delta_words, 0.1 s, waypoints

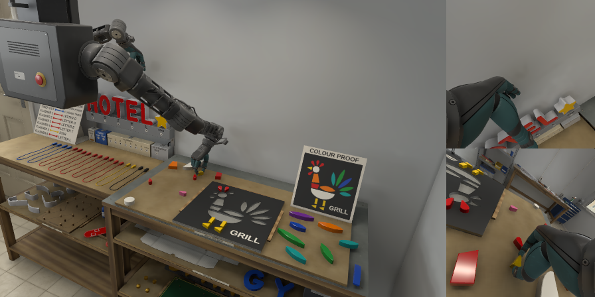R -69 703 1366, -1 100 0, -69 0 -73, 13, tips 15 27 124, 15 67 125, 6 43 73, -10 40 65. L -442 256 1621, 0 100 0, -41 0 -91, 96, tips 15 12 123, 21 -106 124, 4 -106 125, -13 -107 122. Base. Camera 737, 3 38 92, 100 -7 0

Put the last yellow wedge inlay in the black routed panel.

R tipaway 0 close 13t501508498i501492498m500500496r500500496 L right 0 B500500500
